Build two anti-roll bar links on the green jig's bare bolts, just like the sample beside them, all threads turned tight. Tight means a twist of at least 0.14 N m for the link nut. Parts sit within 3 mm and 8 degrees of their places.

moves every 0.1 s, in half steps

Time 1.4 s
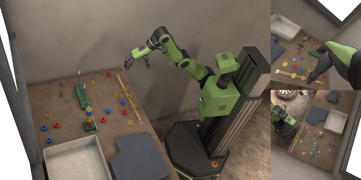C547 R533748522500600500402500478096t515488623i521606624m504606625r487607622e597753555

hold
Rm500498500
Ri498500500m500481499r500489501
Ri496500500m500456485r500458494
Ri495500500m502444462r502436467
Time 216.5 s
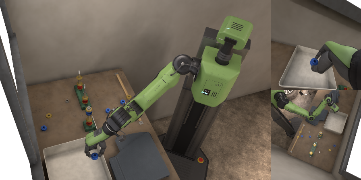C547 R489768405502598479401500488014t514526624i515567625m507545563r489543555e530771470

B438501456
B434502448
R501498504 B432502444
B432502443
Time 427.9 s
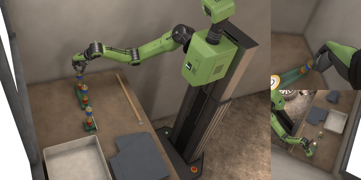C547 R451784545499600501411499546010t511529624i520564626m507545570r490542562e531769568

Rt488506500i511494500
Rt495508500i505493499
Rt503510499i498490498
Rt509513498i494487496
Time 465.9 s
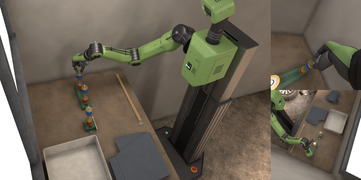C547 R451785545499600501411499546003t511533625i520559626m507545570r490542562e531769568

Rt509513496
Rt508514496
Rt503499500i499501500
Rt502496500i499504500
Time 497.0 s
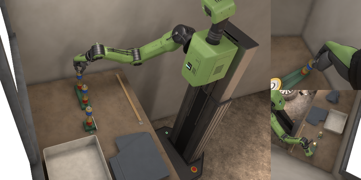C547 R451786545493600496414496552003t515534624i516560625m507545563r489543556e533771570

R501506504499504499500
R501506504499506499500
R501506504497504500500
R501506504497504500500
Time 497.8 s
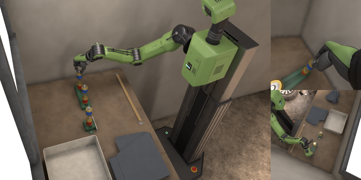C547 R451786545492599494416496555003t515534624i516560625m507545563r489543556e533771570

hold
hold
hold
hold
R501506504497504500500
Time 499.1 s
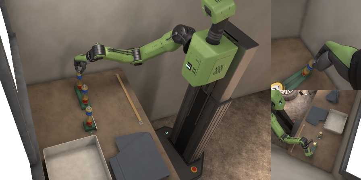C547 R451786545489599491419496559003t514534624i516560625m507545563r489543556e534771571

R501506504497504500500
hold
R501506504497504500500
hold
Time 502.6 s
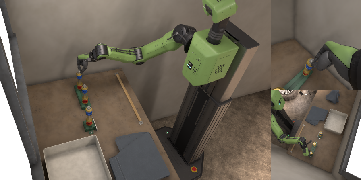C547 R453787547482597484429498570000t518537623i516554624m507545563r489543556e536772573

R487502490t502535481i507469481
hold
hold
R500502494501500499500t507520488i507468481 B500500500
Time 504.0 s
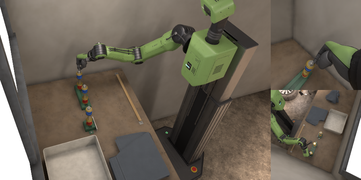C547 R451787549482597485430498571000t508554617i518548622m507545563r489543556e536771574

Rt503478505i501514504m499499506r501498508
Rt501472505i499521505m500499507r500499507
Rt502475505i497522504m500500506r500499506
Rt502487503i497513502m500500506
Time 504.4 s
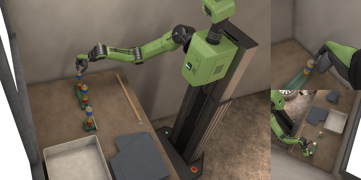C547 R452786547482597485430498571011t510529621i518566627m507544569r490541564e536771573

Rt503496502i498503500m500499505r500499502
Ri499498499
Rt502500501
hold
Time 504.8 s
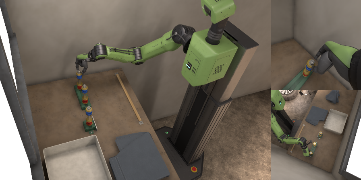C547 R452787547482597485429498571016t513525623i516568627m507543574r490540566e536771574

Rt501501501
Rt501501501i499499499
R499500496
R497498489499496501500
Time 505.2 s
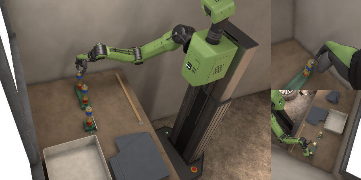C547 R452787547482597484429498571014t515526624i515567625m507543574r490540566e536771573

R496498487
R499498493499498501500
hold
hold
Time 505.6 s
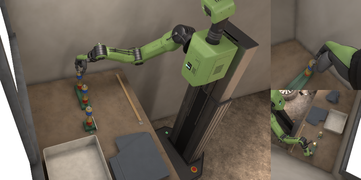C547 R451786546482597483428498570014t515526624i515567625m507543574r490540566e536772573

R500500500
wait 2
R499500499506494494500
R497500497510486490500
R496500496514480489500
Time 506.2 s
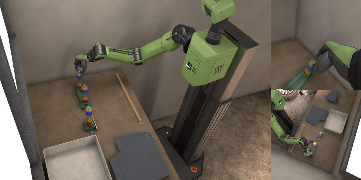C547 R451786546485598486425498566014t515526624i515567625m507543574r490540566e535771571

R497500494516476490500
R499498496516474490500
R499500496516474490500
R500500497511484494500
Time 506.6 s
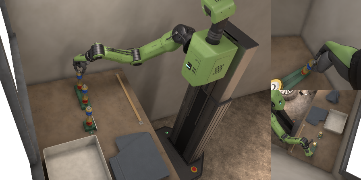C547 R451786545494600496414497552014t515526624i515567625m507543574r490540566e533770569

R499500499504494499500
hold
R500498500
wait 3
Rt500505500i500495500
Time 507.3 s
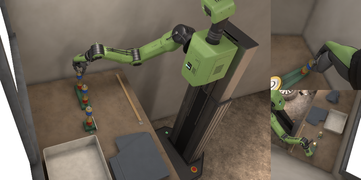C547 R451786545495600497413497549014t515526624i515567625m507543574r490540566e533770569

hold
Rt500505500i500495500
Rt500505500i500495500
Rt500504500i500495500
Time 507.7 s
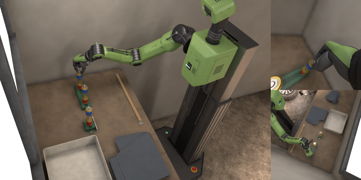C547 R451786545495600497413497549007t515531625i515562626m507543574r490540566e533770569

Rt500505500i500499500
Rt501508498i502491497m500500499
Rt503522491i505476490m500500497r500500497
Rt505535482i507464481
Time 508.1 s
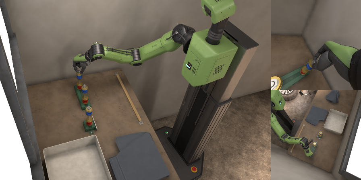C547 R451786545495600497413497549002t515534624i524559626m507543573r490540564e533770569

Rt505538480i504462478m500500497
Rt506538480m500500497r500500497
Rt510537480m500500497
Rt512538480m500500497r500500497
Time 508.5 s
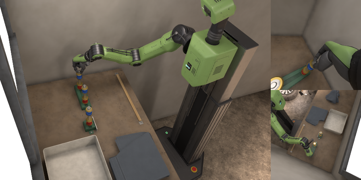C547 R450786544495600497413497549002t511534624i517558625m507543569r490540561e533770569

Ri506464479m500500497r500501497
hold
Rt511538479m500500497r500501497
hold
hold
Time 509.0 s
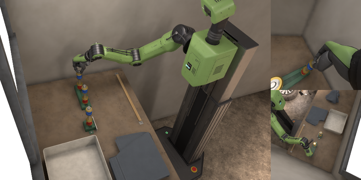C547 R450786544495600497413497549002t512534624i517559625m507543565r490542557e533770569

R504504504497506500500t512538480m500501498r500501499
R504504507494512500500
R504506507493514501500
R504506507493514501500
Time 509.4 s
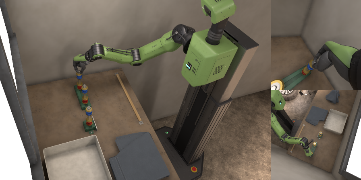C547 R450786545493600493416498555002t512534624i517559625m507544563r490542556e533770569

R504506507494512500500
R504506507494512500500
R506506506494512500500
R506506506496510501500t514539479i507465480m500501499r500501499
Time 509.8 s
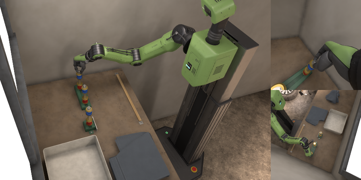C547 R451786545491599490421499561002t512534624i517559625m507544563r490542556e533770569

R506506506497506500500
hold
hold
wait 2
R506506506499504499500
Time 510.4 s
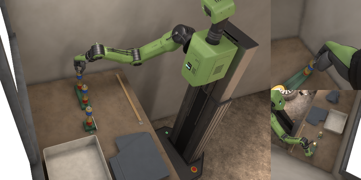C547 R450786545490599489421499562003t512534624i517559625m507545563r490543555e533771570

R506506506497508500500t516539479
R506506506497508500500
R506506506497506500500
hold
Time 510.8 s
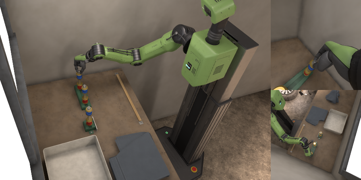C547 R450786545488598487423499564003t512534624i517559625m507545563r490543555e534771570

R506506506499506499500
R506508506499506499500
R506508506499506499500t517539478i507466481
hold
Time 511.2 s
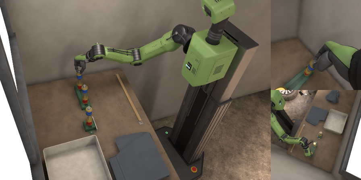C547 R451786545487598486425499566003t512534624i517559625m507545563r490543555e534771570

R506508506499504499500
R506508506497506500500
hold
R506508506499506499500
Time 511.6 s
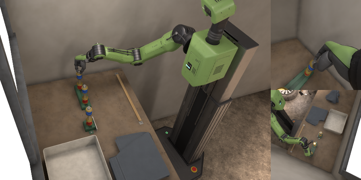C547 R451786545486598485426499567003t512534624i517559625m507545563r490543555e534771571

R506508506499506499500t518540478
hold
R506508506499504499500
R506508506497506500500
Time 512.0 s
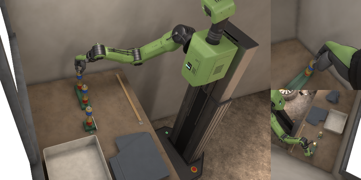C547 R451786545485598484427499568003t512534624i517559625m507545563r490543555e534771571

hold
hold
hold
hold
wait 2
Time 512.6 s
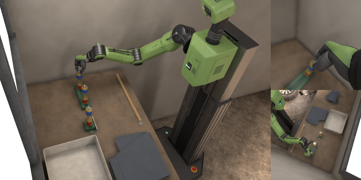C547 R451786545484597484428499569003t513534624i517559625m507545563r490543555e535771571

R506508506499506499500
R506508506497508500500
R506508506496508501500
hold
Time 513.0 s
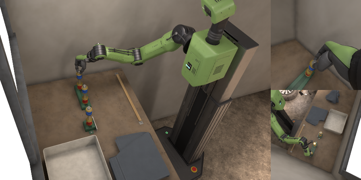C547 R451786545482597482430500571003t513534624i517559625m507545563r490543555e535771572

R506508506497506500500
hold
R506508506497506500500
R506508506497508500500
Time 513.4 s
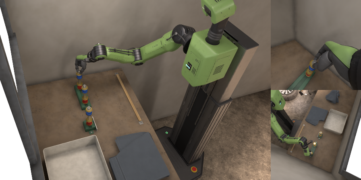C547 R451786545480596481431500572003t513534624i517559625m507545563r490543555e535772572

hold
R506508506499506499500
R506508506497506500500
R506508506497506500500
